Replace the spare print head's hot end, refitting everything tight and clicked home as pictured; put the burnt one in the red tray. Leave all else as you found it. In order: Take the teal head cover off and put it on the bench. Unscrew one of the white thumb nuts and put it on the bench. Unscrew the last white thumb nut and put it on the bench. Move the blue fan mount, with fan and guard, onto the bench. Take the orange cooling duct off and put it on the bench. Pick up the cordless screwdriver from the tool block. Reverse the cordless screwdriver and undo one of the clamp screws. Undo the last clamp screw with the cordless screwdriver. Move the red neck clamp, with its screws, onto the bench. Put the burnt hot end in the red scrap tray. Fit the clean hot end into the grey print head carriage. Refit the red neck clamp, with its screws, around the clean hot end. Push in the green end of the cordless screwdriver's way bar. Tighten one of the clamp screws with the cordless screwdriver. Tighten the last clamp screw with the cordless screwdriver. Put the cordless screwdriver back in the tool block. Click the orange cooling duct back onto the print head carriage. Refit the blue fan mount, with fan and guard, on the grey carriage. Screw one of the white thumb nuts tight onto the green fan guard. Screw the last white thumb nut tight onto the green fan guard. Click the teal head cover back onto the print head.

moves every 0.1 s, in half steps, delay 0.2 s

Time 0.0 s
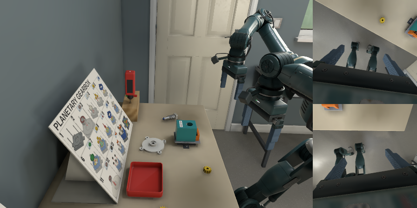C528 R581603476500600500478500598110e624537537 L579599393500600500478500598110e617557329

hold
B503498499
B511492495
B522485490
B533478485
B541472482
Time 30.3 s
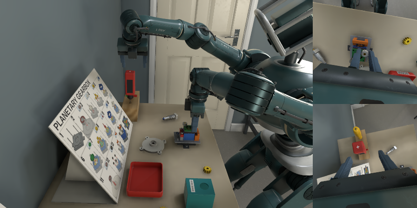C528 R480578483499586550600500502074e544548491 L543627441500600501478501402023e555554368

L500500500500616500500
L500500500500618500500e495518497
L500500500500618500500
L500500500500618500500
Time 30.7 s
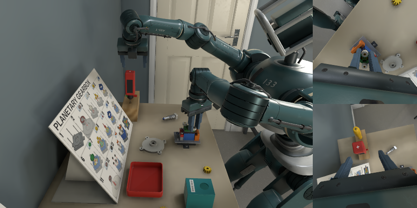C528 R480578483499586550600500502074e544548491 L543627441500600500410500456023e553561367

L500500500500618500500
L500500500500618500500
L500500500500616500500e497512500
L500500500500616500500
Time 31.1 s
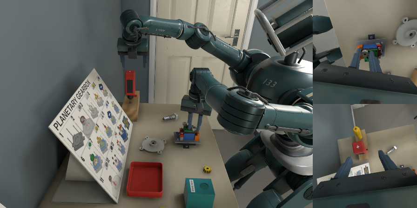C528 R480578483499586550600500502074e544548491 L543627441500600500410500543023e551565366

L501500502500618500500
L500502500499618498500
L500500500499618498500
L500500500500616500500e499508498
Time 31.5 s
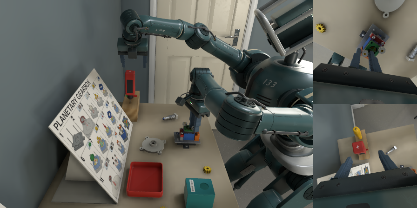C528 R480578483499586550600500502074e544548491 L543627441500600500478500597023e551569366

L500500500500618500500
L500500500500618500500
L500500500500618500500
L500500500500612500500
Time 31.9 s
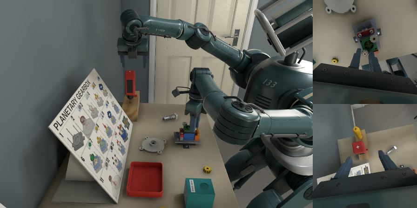C528 R480578483499586550600500502074e544548491 L543627441500600500561500579023e550572366

L500500500500568500500
L500500500500524500500
hold
hold
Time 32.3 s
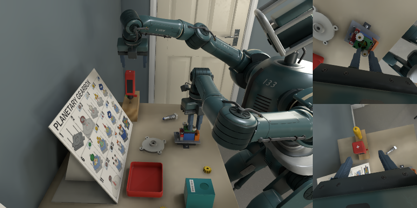C528 R480578483499586550600500502074e544548491 L543627441500600500596500526023e550575366

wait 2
L500502500
hold
L500502500
hold
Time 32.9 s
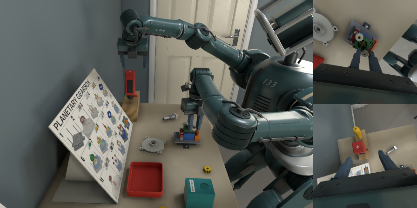C528 R480578483499586550600500502074e544548491 L543627441500600500597500526023e550575366

hold
L500500500500450500491
L500500500500400500500e503482500
L502500499500384500500
L502500499500382500500
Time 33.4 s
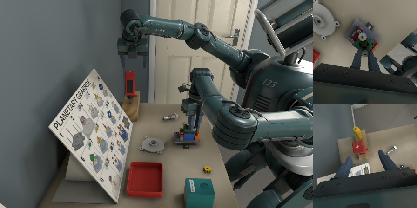C528 R480578483499586550600500502074e544548491 L542627441500600500587500550018e550575366

L502500499500382500494
L500500500500382500500
L500500500500382500500e503482503
L500500500500382500500
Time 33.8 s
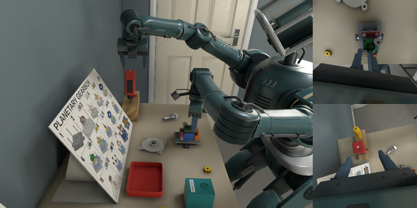C528 R480578483499586550600500502074e544548491 L543627441500600500515500599018e550572366

L502500499500382500500
L502500499500382500500e506478500
L502500499500382500500
L500500500500384500500
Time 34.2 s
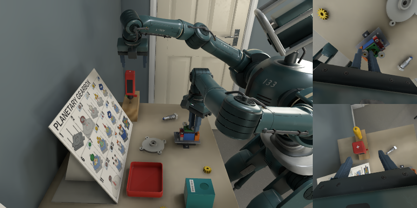C528 R480578483499586550600500502074e544548491 L543627441500600500432500573018e551568366

L500500500500382500500
L500500500500382500500e505478503
L500500500500384500500
L500498500500384500500
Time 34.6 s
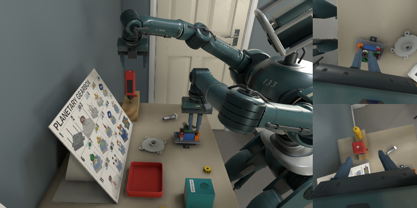C528 R480578483499586550600500502074e544548491 L543627441501600501400501493018e552564366

L500498500500382500500e508472506
L500498500500382500500
L500498500500382500500
L500498500500382500500
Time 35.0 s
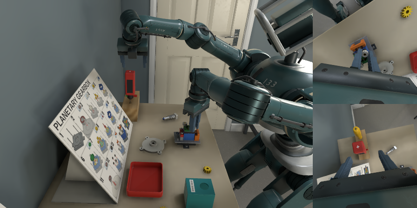C528 R480578483499586550600500502074e544548492 L543627441500600501443501418018e553559367

L500498500500382500500e512468511
L500498500500384500500
L500498500500382500500
L500498500500382500500
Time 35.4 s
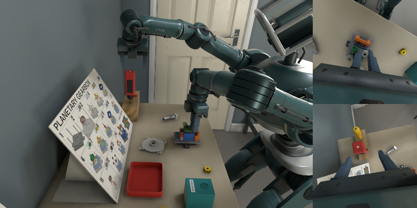C528 R480578483499586550600500502074e544548492 L543627441500600501529501404018e555553369

L500498500500382500500
L500498500500392500500
L500498500500432500500
hold
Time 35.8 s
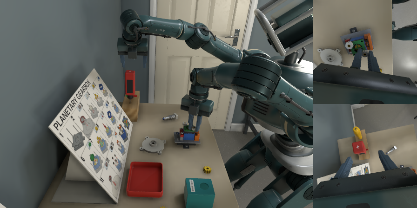C528 R480578483499586550600500502074e544548491 L543627441499600501592501462018e558546372

L500498500500496500500
hold
L500498500500508500510
L500498500500550500505
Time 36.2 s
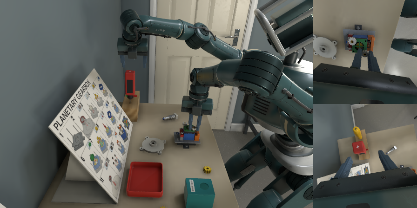C528 R480578483499586550600500502074e544548491 L543627441500600500598501481018e559544373

L500498500499594498500e491520489
L499502498499614498500
L500502500500616500500
L502500499500618500500
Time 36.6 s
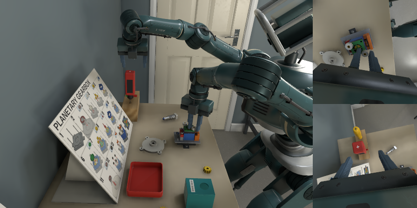C528 R480578483499586550600500502074e544548491 L543627441500600500578500438023e558547372

L502500499500618500500
L500502500500618500500
L500502500500618500500e492522494
L500500500500616500500
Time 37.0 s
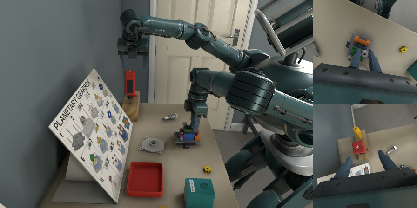C528 R480578483499586550600500502074e544548491 L543627441500600500500500400023e555554369

L501500502500618500500
L500500500500618500500
L500500500500618500500
L500500500500618500500e495518497
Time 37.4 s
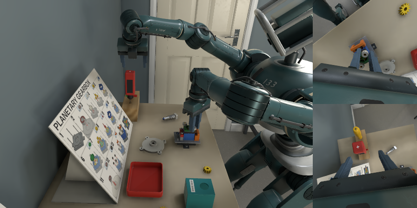C528 R480578483499586550600500502074e544548491 L543627441500600500422500437023e553559367

L500500500500616500500
L500500500500618500500
L500502500499620498500
L500500500499618498500
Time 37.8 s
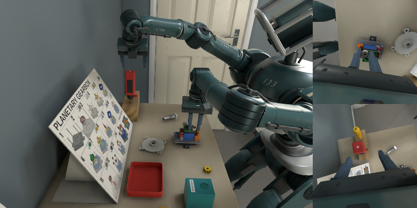C528 R480578483499586550600500502074e544548492 L543627441500600500402500522023e552564366

L500500500500616500500e497514500
L500500500502618499500
L500500500500618500500
L500500500500618500500
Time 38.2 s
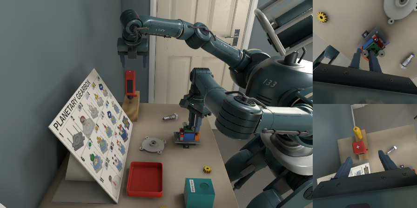C528 R480578483499586550600500502074e544548492 L543627441500600500456500590023e551568366

L500502500499618498500e497512503
L500500500500616500500
L500500500500616500500
L500500500500616500500
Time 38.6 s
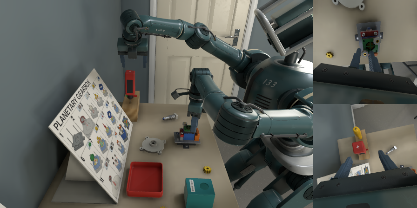C528 R480578483499586550600500502074e544548492 L543627441500600500543500590023e550572366

L500500500500610500500
L500500500500568500500
L500500500500522500500
hold
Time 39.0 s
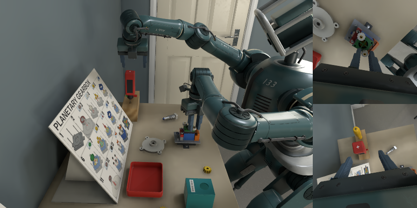C528 R480578483499586550600500502074e544548491 L543627441500600500595500530023e549575366

L500500500500500500500
hold
L500500500500492500491e501490502
L500500500500450500500
L500500500500406500500
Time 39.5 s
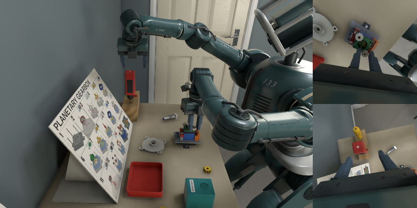C528 R480578483499586550600500502074e544548491 L543627441500600500596500526023e549576366

L500500500500386500500
L500500500500382500500
L500500500500382500494e503482500
L500500500500384500500
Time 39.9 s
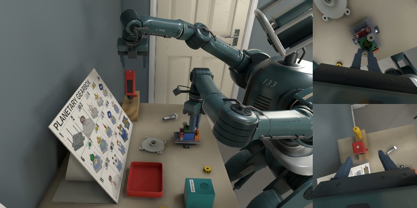C528 R480578483499586550600500502074e544548491 L543627441500600500557500582018e550573366

L500500500500382500500
L500500500500382500500
L500500500500380500500e504480502
L500500500500382500500
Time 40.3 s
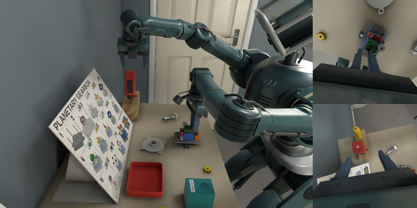C528 R480578483499586550600500502074e544548492 L543627441500600500472500596018e550570366

L500500500500384500500
L502500499500384500500e506478500
L502500499500382500500
L502500499500382500500
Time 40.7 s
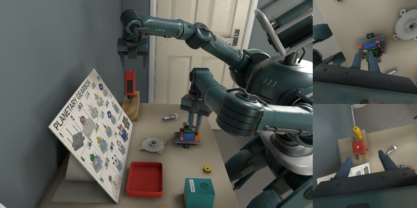C528 R480578483499586550600500502074e544548492 L543627441500600500407500538018e551566366

L500500500500382500500
L500500500500382500500e508474506
L502500499498380501500
L502500499498382501500
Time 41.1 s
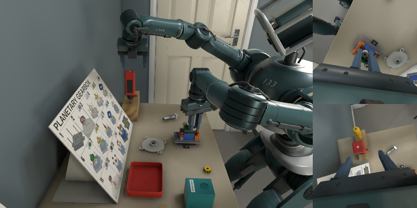C528 R480578483499586550600500502074e544548492 L543627441500600501413501451018e552562366

L502500499500382500500
L502500499500384500500e508472509
L500500500500384500500
L500500500500382500500
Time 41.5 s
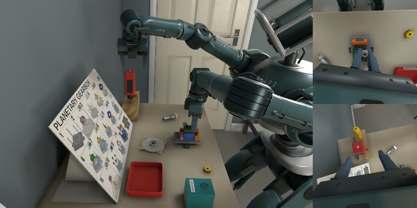C528 R480578483499586550600500502074e544548491 L543627441500600501485501401018e554557368

L500500500500380500500
L500498500500382500500e514466514
L500498500500384500500
L500498500500392500500
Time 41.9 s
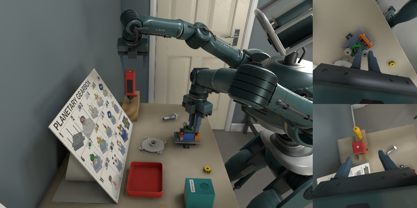C528 R480578483499586550600500502074e544548492 L543627441499600500567501426018e556550370

L500498500500432500500
L500498500500476500500
hold
hold
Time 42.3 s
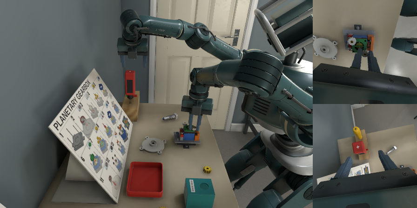C528 R480578483499586550600500502074e544548491 L543627441500600500598500480018e559544373

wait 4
L500496500500550500510
L500498500500600500505
L500498500500616500500
L500500500500616500500
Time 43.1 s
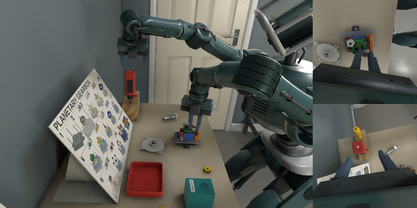C528 R480578483499586550600500502074e544548491 L543627441499600500590501456023e558546372

L500500500500616500500e491524492
L502502499500618500500
L500502500500620500500
L500500500500616500500
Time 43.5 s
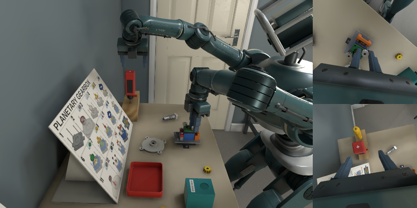C528 R480578483499586550600500502074e544548491 L543626441500600501522501402023e556552369

L500500500500618500500
L500500500500618500500
L500500500500618500500e495518497
L500500500500616500500
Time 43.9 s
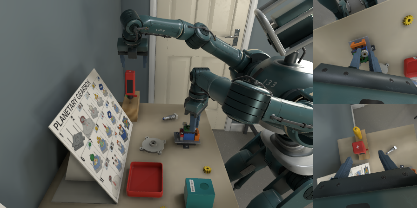C528 R480578483499586550600500502074e544548491 L543627441500600501437501422023e553559367

L501500502500618500500
L500502500500618500500
L500502500500618500500
L500500500500618500500e496516498
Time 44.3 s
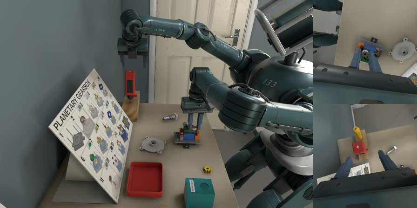C528 R480578483499586550600500502074e544548491 L543627441500600501400500500023e552563366

L500500500500618500500
L500500500500616500500
L500500500500618500500
L500500500500618500500e497514500
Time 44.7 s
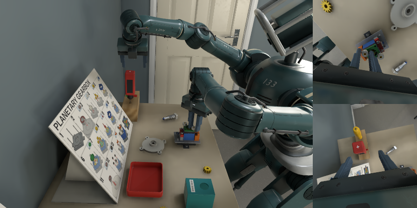C528 R480578483499586550600500502074e544548492 L543627441500600500438500578023e551568366

L502500499500616500500
L502500499500618500500
L500500500500616500500
L498500501500616500500e498508501
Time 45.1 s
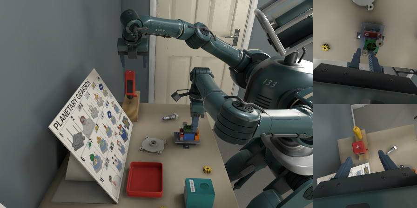C528 R480578483499586550600500502074e544548492 L543627441500600500522500597023e550571366

L498500501500618500500
L500500500498610501500
L500500500498568501500
L500500500500524500500
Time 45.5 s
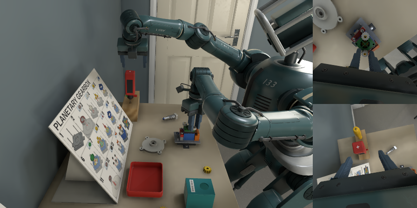C528 R480578483499586550600500502074e544548491 L543626441500600501590500544023e550574366

hold
hold
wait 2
L500502500
hold
